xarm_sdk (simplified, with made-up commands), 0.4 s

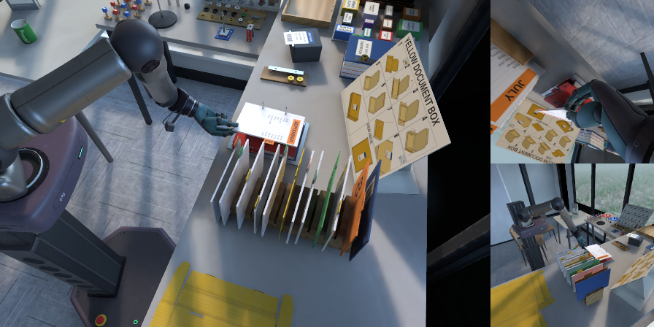R 509 320 81, 99 -14 8, 8 1 -100, 0, tips 13 39 124, 26 51 124, 7 54 125, -10 41 57, -22 37 54. Base. Camera 589 -329 882, -4 54 -84, 100 5 -2
arm.set_servo_cartesian([508.6, 319.7, 81.0, -85.3, 1.5, -98.0])
arm.set_gripper_position(0)
arm.move_thumb(12.9, 39.2, 124.0)
arm.move_index(26.2, 50.7, 123.6)
arm.move_middle(6.9, 54.3, 124.9)
arm.move_ring(-9.6, 40.8, 57.3)
arm.move_little(-21.6, 37.4, 54.4)
base.move(0.0, 0.0, 0.0)

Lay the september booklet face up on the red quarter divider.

arm.set_servo_cartesian([508.1, 319.6, 59.4, -97.5, -7.2, -98.1])
arm.move_thumb(20.9, 77.5, 102.3)
arm.move_index(19.8, 37.0, 116.5)
arm.move_middle(4.4, 34.9, 113.6)
arm.move_ring(-9.7, 40.9, 56.9)
arm.move_little(-21.2, 37.4, 54.7)
base.move(0.0, 0.1, 0.0)
